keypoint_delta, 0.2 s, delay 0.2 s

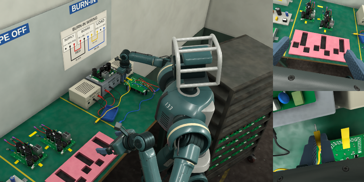R -15 1245 1685, -3 100 3, 56 -1 83, 10. L -57 932 821, -66 59 47, 59 1 81, 110. Base. Camera 2116, 4 62 78, 100 -6 0

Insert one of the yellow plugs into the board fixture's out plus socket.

R497503502505501509494501492 L500500500 B500500500
